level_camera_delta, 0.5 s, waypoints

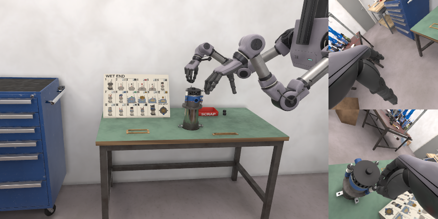R 204 334 1739, 0 100 0, -66 0 -75, 17, tips 16 30 124, 22 62 125, 5 64 125, -12 43 55, -28 40 51. L 244 240 1047, 0 100 0, 100 0 6, 96, tips 15 12 123, 26 -105 124, 5 -106 125, -16 -106 122, -40 -102 103. Base. Camera 653, 1 30 95, 100 -4 0

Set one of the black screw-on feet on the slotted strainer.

R502525500500500500485t503526490i499486495m500487494r500500500l500500500 L500500500t500500500i500500500m500500500
